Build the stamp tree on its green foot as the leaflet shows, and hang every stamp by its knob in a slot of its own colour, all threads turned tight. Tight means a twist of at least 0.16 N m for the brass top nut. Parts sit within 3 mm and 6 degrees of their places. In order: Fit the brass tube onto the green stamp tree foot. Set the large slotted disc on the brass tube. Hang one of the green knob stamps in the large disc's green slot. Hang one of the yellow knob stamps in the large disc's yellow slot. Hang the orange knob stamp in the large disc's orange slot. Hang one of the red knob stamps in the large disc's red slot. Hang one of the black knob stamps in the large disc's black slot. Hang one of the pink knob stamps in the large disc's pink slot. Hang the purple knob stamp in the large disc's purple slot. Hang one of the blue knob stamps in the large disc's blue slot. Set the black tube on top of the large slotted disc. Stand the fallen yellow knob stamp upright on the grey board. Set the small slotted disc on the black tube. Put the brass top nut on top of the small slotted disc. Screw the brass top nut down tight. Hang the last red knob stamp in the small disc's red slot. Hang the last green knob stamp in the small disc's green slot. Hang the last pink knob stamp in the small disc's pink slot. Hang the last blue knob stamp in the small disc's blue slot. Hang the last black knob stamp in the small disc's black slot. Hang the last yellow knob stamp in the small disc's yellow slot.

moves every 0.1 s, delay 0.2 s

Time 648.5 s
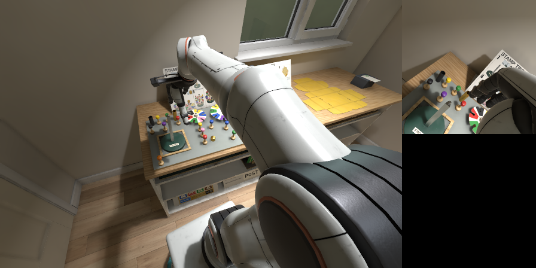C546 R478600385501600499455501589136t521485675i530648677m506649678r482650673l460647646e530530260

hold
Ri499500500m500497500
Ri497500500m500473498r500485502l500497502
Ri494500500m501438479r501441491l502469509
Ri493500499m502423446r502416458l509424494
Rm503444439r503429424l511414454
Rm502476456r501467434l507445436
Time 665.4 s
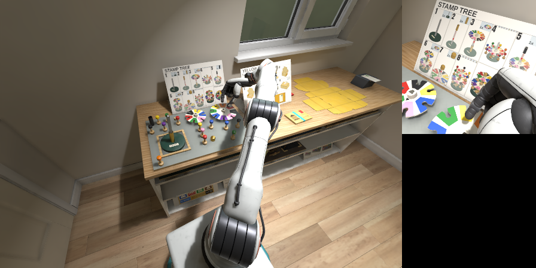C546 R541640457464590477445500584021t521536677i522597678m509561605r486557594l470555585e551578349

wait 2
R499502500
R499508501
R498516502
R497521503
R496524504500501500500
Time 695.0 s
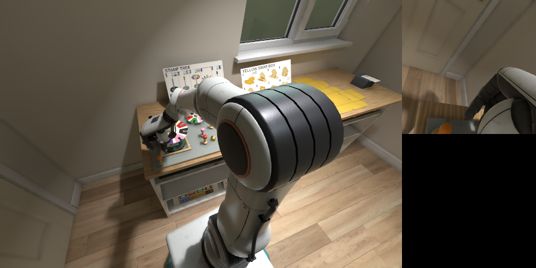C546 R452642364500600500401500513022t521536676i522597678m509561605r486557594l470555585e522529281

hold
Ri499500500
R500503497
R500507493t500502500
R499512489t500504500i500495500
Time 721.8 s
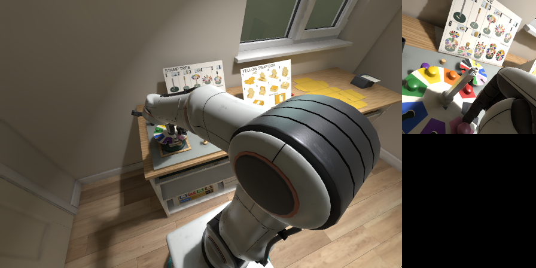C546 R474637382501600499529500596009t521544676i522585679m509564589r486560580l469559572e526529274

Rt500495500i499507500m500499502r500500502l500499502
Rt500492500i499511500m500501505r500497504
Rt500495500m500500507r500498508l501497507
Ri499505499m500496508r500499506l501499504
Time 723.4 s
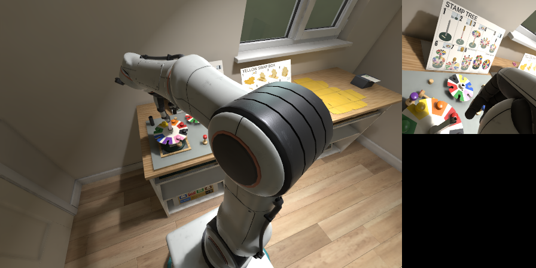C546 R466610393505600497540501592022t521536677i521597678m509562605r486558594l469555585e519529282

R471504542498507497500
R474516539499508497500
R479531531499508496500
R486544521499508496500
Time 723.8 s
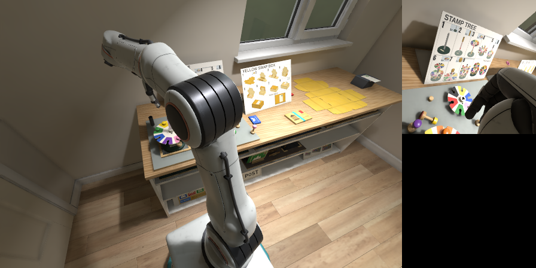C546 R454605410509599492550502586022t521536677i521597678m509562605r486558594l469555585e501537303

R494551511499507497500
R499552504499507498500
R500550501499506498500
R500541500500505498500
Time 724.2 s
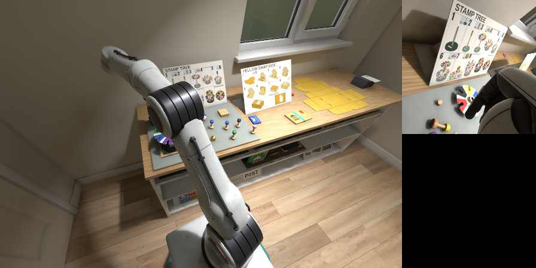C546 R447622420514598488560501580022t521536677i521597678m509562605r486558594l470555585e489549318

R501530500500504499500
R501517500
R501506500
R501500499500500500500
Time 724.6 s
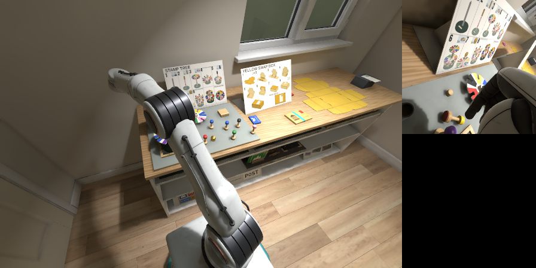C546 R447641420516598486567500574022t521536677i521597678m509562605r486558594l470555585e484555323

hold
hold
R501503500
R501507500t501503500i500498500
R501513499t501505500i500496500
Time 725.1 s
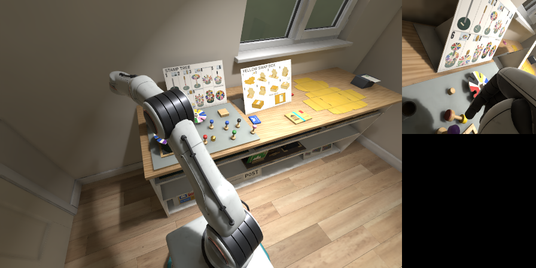C546 R447642420516598486567500574022t521536677i521597678m509562605r486558594l470555585e484556324

R501516499
R501514499t500504500i500496500
R502509499t500504500i500496500
R501503500i500496500
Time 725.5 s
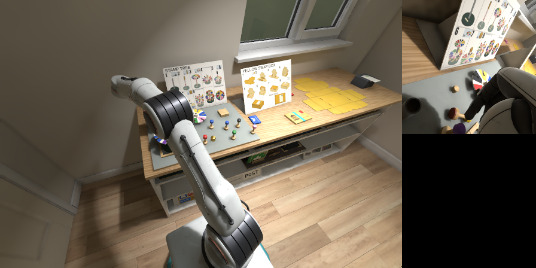C546 R447648420516598486567500574017t522540676i522595678m509562605r486558594l470555585e483557324

R501500500t500503500i500496500
Rt500504500i500495500
Ri500495500
Rt499504500i500495500
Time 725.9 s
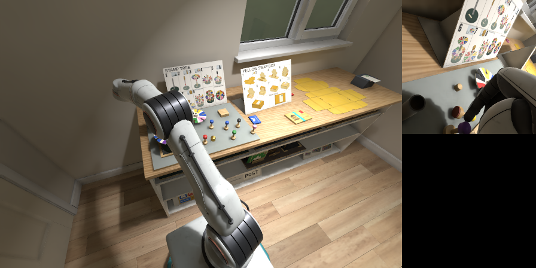C546 R447651420516598486567500574011t522544676i522591678m509562605r486558594l470555585e483558325

R501498499t500503499i500497499
R500493499t501509497i502491497m500500496r500500497l501500497
R497487498t502515495i503485495r500500496l501501496
R487480495500501500500t502516495i503484495m500500495r500500496
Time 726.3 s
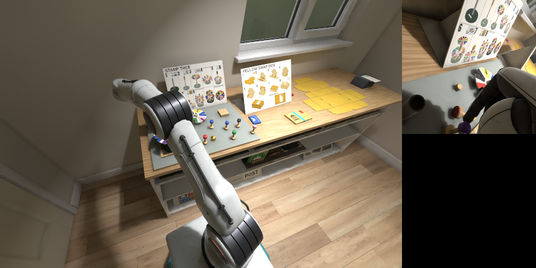C546 R447650420516598486567500574007t521546677i522587679m509562605r486558594l470555585e483558325

R476477492500503500500t501516495i502484495m500500495r500500496l501501496
R470476488500503500500r500500496
R471477486500503500500m500500496r500500496l501501497
R479482483499503500500m500500496r500501496l500501497
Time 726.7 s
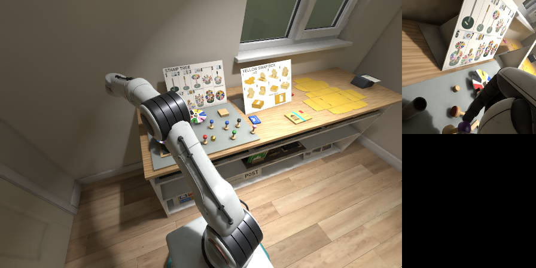C546 R443644418516598486568500573005t522548676i523586678m509562601r486558590l470556581e480559324

R488488479499503500500
R494494470499503500500m500500496r500501496l500501497
R494496459500503500500m500500496r499501496l500501497
R495497452500504500500
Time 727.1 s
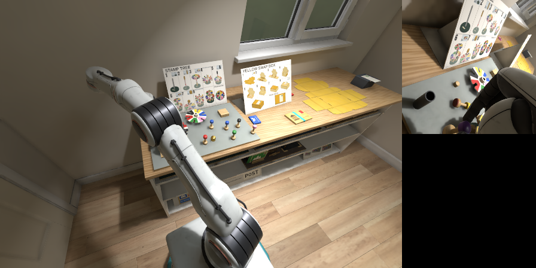C546 R431635411515598485572499570005t522548676i523586678m509562595r486558584l470558576e476561322

R498498449499504500500m500501497r499502498l500501498
R507499450499504500500
R515499452499504500500
R524499455499504500500t502516496m500501499r500501499
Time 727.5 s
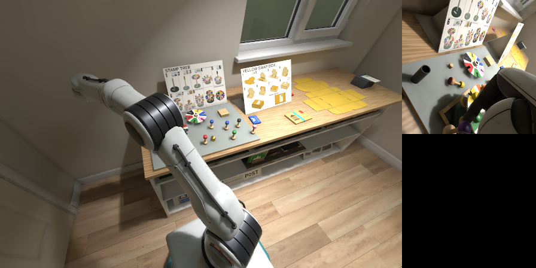C546 R429634391514598485575499566005t522548676i523586678m509563591r486559581l469559573e479552312

R531500460499505500500
R540499469498505499500
R545499479498505499500
R546499491499505499500
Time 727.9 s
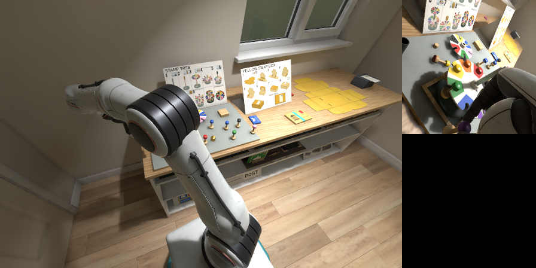C546 R438634372512598485579500561006t522548676i522586678m509564589r486561580l469559572e489541300

R542499501499504499500
R530499506499503499500
R519500506
R509500503
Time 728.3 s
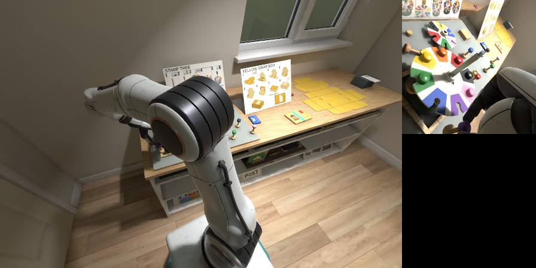C546 R456634367511598483583500556006t522548676i522586678m509564589r486561580l469559572e501534294

hold
hold
hold
R500501505
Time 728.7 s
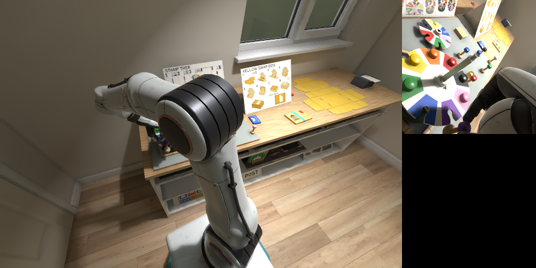C546 R461634368511598482584500554006t522548676i522586678m509564589r486561580l469559572e503534294

R500503511
R500504515
R501503516
R502502513
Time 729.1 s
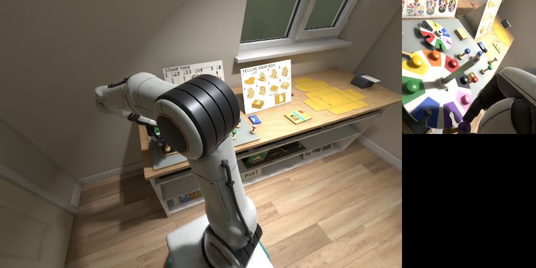C546 R461635371512598482584500554006t522548676i522586678m509564589r486561580l469559572e501535296

R502502510t501512496i501487496
R502502505t500504499i500496499
R501501501t500499500i500501500
Rt500499500i500501500
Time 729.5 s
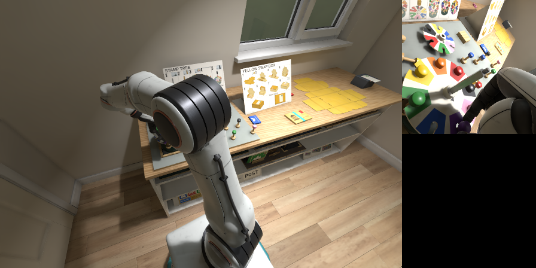C546 R461636377512598482584500554006t522548676i522586678m509564589r486561580l469559572e499536299

Rt500498500i500502500
Rt500498500i500502500
Rt500494500i500506500m500499502r500499502l500499502
Rt500491500i500507500m500501505r500498506
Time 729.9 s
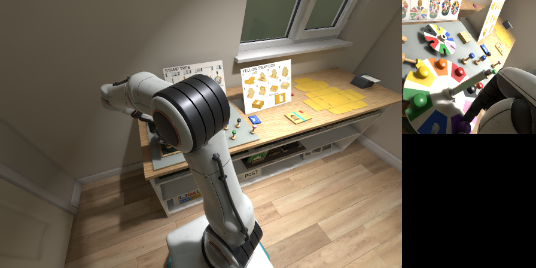C546 R461637377512598482584500554009t522546677i522589678m509564589r486561580l469559572e499536299

Rm500499507r500498505l501497507
Rm499498511r500498509l501499504
R501498500l501498507
R501493500i499500500m500501505r500499506l501499506
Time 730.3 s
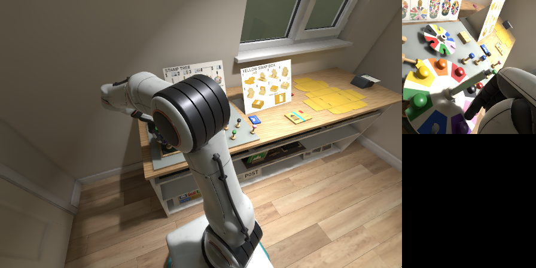C546 R461637377512598482584500554021t522538677i522596678m509564594r486559584l469558575e499536299

R503486501m500500503
R510480506501502501500m500500503r500500503
R518477512502503501500l500500501
R528476520502505501500m500500502r500500501
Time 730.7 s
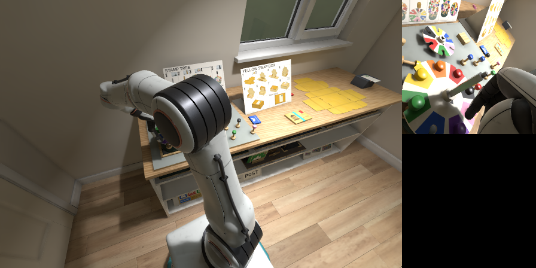C546 R461634377512598482584500554022t522536677i521597678m509563602r486557592l470556583e500536299

R535478526503506501500
R541483530504507501500
R542490531504507501500
R543499532504507501500
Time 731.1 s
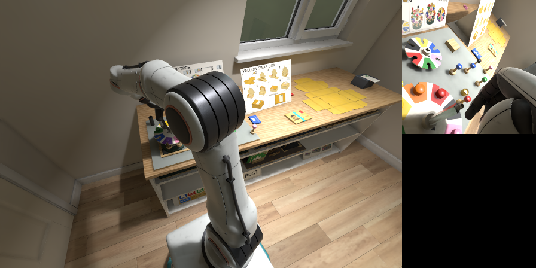C546 R472624386509598485588500548022t522536677i521597678m509562605r486557594l469556584e505534298

R542508531505507501500
R540516530505507501500
R540521529505507501500
R538526528505507501500
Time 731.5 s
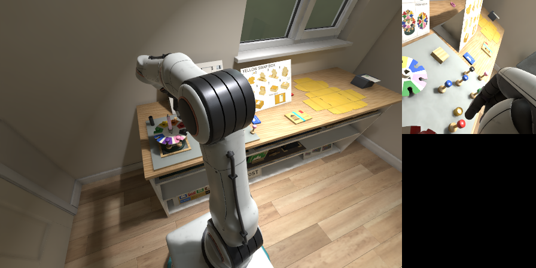C546 R489623400504599490592500539022t522536677i521597678m509562605r486557594l469556584e509535302

R536527527505507501500
R534527525505506500500
R529523522504505500500
R521517515503504500500
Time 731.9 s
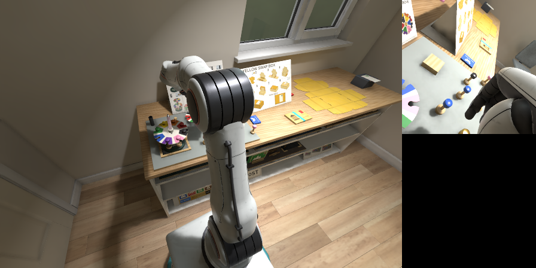C546 R504632412501600494596500530022t522536677i521597678m509562605r486557594l469556584e511538310

R513510509503503500500
R505504503502501500500
R501501500
hold
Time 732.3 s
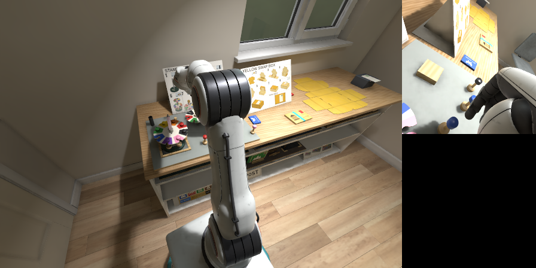C546 R515642421500600498597500522022t522536677i521597678m509562605r486557594l469556584e512540317

hold
R502502502
R504506504t500502500i500496500
R505512506t500505500i500494500
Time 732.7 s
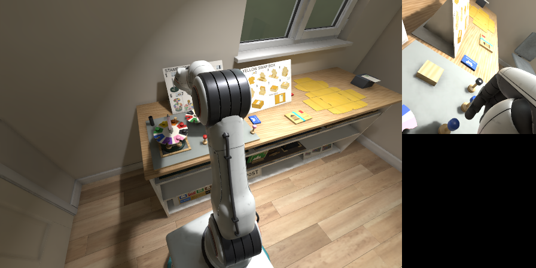C546 R516642421500600499598500522022t522536677i521597678m509562605r486557594l469556584e512540317

R506516507i500494500
R504515505t499504500i500494500
R502510502t500504500i501494500
R501504500t500504500i501493500
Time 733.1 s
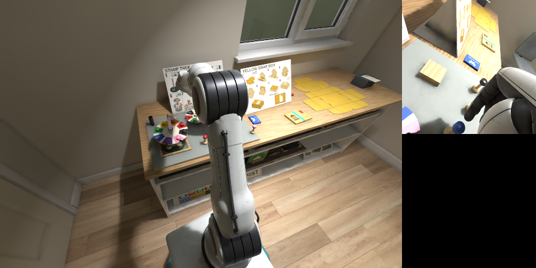C546 R518647424500600499597500522015t522540677i522592678m509562605r486557594l469556584e512543320

Rt500504500i501493500
R500499499t500504500i500493500
Rt500505499i500493498m500500499r500500499
Rt501512496i502488495m500500496r500500496l501501496
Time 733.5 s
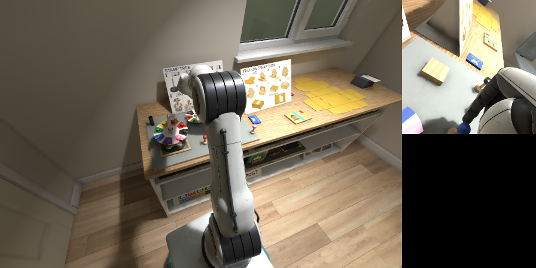C546 R518650425500600499597500522008t522544677i522586679m509562605r486557594l469556584e512544322

Rt502518494i503483493m500500495
R500496498m500500495r500500496
R499489497t501518495i503483494m500500495r500500496l501501497
R493482490m500500496r500500496l501501497
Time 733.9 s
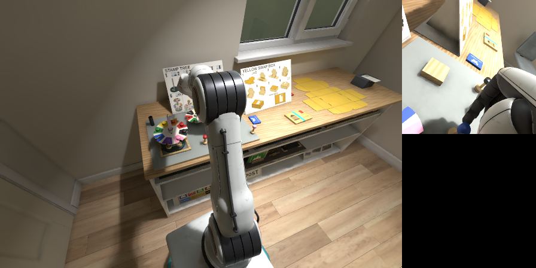C546 R518650425500600499597500522006t522545676i522583678m509562602r486557590l470556581e512544322

R485476478m500500496r500501496l500501497
R478475468m500500496r500501496l500501497
R473475461
R471480458m500500496r500501496l500501497
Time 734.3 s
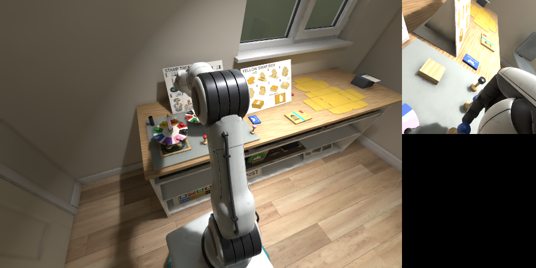C546 R515644420500600499597500522006t522545676i523584678m509562596r486557586l470558578e512540316

R470486457m500500496l500501497
R469491455
R469496455m500501497r499502498
R468498454
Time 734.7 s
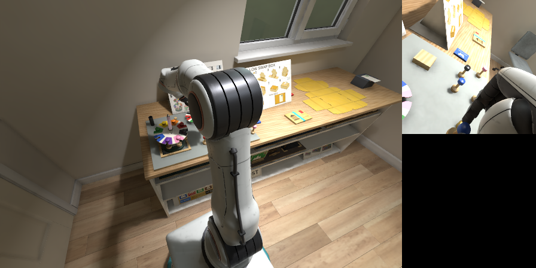C546 R502635403501600501597499522006t522545676i523584678m509563592r486558582l469559574e512534302

R467500454
R466500457
R463500459
R459500466
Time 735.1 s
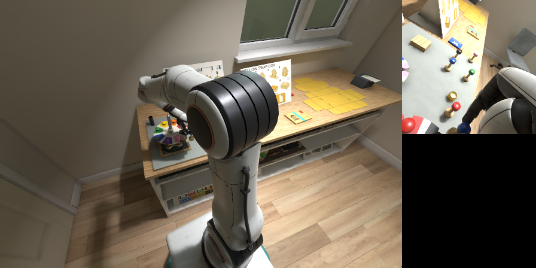C546 R488634384501600501597499522007t522545676i523584678m509564589r486560580l469559573e513531292

R453500475
R448500486
R447501499
R449501510
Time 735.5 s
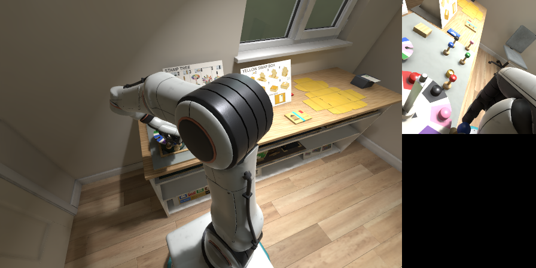C546 R470633369501600501597499522007t522545676i523584678m509564589r486560580l469559573e509532290

R456500521
R468500523
R481500518
R491500512
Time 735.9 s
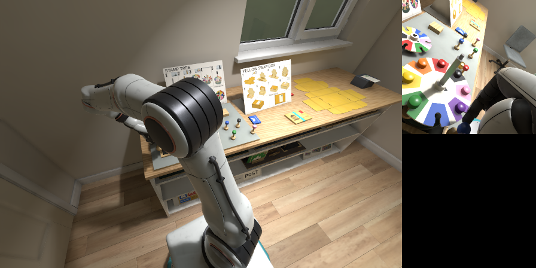C546 R449633372502600500598498522007t522545676i523584678m509564589r486560580l469559573e494538299

hold
hold
R501499500
hold
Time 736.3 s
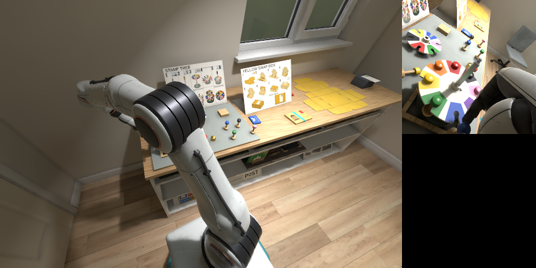C546 R443634377501600499598499522007t522545676i523584678m509564589r486560580l469559573e489541303

R503500502
R507502505
R511503509
R514503511
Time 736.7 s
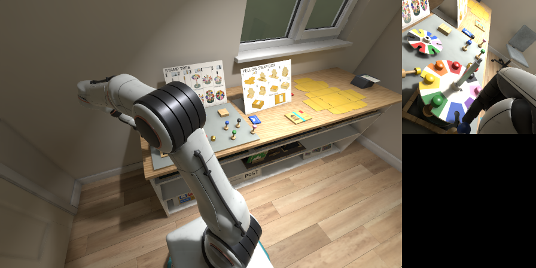C546 R443634377501600499597499522007t522545676i523584678m509564589r486560580l469559573e490541303

R513503510
R510503507
R507503505t501509498i501491498
Rt501500500i500499500
